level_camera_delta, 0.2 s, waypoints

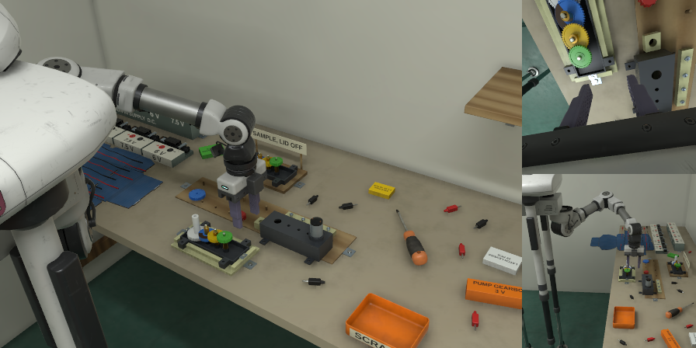R -81 788 1045, 1 100 -1, 60 0 80, 50. Camera 892, -3 55 84, 100 6 0

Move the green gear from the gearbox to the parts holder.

R458504496500500501494
